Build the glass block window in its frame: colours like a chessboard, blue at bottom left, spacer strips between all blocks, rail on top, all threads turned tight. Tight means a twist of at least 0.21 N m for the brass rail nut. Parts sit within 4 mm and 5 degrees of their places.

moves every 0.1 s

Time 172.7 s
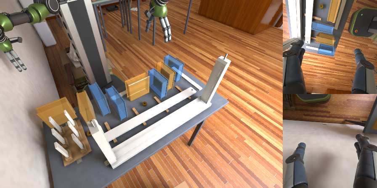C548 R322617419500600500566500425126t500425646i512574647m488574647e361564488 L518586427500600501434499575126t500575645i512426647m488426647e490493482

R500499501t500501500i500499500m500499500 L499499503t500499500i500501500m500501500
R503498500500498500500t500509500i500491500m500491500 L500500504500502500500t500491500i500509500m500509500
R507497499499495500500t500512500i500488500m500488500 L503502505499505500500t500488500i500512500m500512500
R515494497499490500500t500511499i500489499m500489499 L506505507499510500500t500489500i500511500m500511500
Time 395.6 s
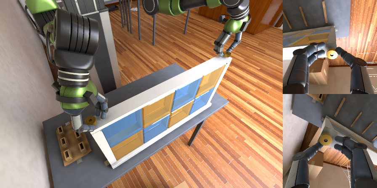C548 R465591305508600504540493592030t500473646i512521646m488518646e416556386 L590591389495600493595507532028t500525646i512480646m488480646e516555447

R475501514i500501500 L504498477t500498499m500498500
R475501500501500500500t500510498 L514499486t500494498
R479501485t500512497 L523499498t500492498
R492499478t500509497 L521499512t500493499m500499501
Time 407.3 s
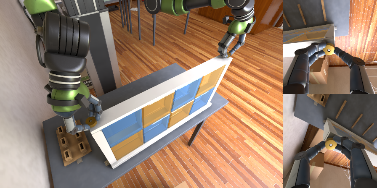C548 R460591304508600505541493591019t500482644i512517646m488519646e415556386 L593591388494600493595507530018t500517644i512483646m488482646e518553445

R499499502500536500500 L499499500500536500500
R499499502500547500500 L499499500500547500500
R499499502500548500500 L499499500499549500500
R500499501499542501500 L499498500499543499500
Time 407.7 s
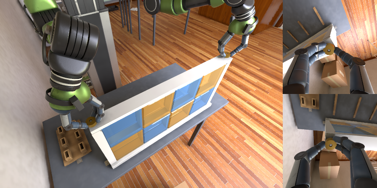C548 R460592304509600501576492565018t500482644i512516646m488519646e418554383 L593591387491600496599508487018t500518644i512483646m488482646e517555448

R500498501499531501500 L499498500499532499500
hold
R499499500500509500500
hold
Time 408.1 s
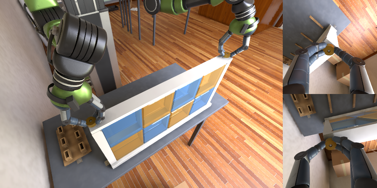C548 R460591305508600498590493543018t500482644i512515646m488519646e420553381 L593591387491600498592507462018t500517644i512483646m488481646e517555450

Ri500483492m500476490
L498498500500502500500
hold
hold
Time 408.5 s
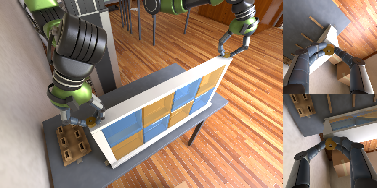C548 R460591305508600498591493542018t500482644i512515646m488519646e420553381 L593591388491600498592508461018t500517644i512484646m488481646e517555450

R499500499t500521491i500487494m500481493 L498499499t500480491i500516494m500518493
Rt500507497i500495498m500493498 L498500499t500493497i500506498m500506498
Rt500499500i500501500m500501500 Lt500501500i500499500m500499500
R499499499500499500500t500498500i500502500m500502500 L499499499500500500500t500502500i500498500m500498500
R499499499500492500500t500497500i500503500m500503500 L499498499500492500500t500502500i500497500m500497500
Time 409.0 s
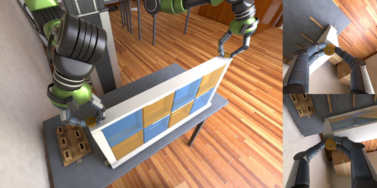C548 R460591305508600498590493542022t500480645i512517646m488521647e420553381 L593591387491600498591507460023t500520645i512482646m488479646e517555450

R499499499500482500500t500496500i500503500m500504500 L499498500500483500500t500503500i500496500m500496500
R499499499500471500500t500491500i500510500m500506500 L498498501500472500500t500508500i500491500m500493500
R499499500500463500500t500494501i500512500 L498498501500465499500i500490500m500495500
R499499501500464500500t500496501i500508500 L498499501500466499500i500494500
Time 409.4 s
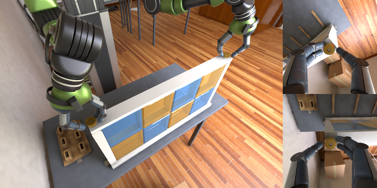C548 R461591304508600501576493565037t500472645i512526646m488526647e419554383 L593591387492600496599508485037t500527645i512474646m488473646e517555448

R499499500500470500500i500502501 L499499501500472499500i500498500
R499499500499481499500i500499500 L500499501500482500500t500501501
R499500500500490499500i500499500
hold
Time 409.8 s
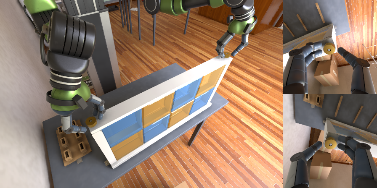C548 R460591304508600503556493583040t500471646i512528646m488528647e416555385 L593591387493600494599507510040t500529645i512471646m488473646e518554446

L499499501
hold
hold
hold
R499498502499500500500t500504500i500496500m500495500 Lt500495500i500504500m500504500
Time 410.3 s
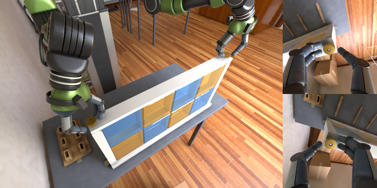C548 R461591304509600503555492583039t500471646i512528646m488527647e416556385 L593591387493600494599507511040t500529646i512472646m488473646e518554446

Rt500512500i500488500m500488500 L498499501499500499500t500488500i500512500m500511500
Rt500512500m500488500 Lt500488500m500511500
Rt500502500i500499500m500499500 Lt500494500i500510500m500510500
Rt500508497i500494498m500494498 Lt500499500i500499500m500505500
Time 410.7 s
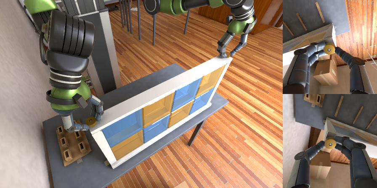C548 R461591304508600503555493583024t500479646i512520647m488520647e416556385 L593591387494600494599507511022t500520646i512480647m488482647e517554447

Rt500519491i500486495m500485494 Lt500488495i500508497m500506497
Rt500528485i500479491m500478490 Lt500477490i500516494m500513494
Rm500478490 Lt500475488i500518493m500515493
R499498502500506500500t500526487i500480492m500478491 L499499501500506500500t500480492i500515495m500512496
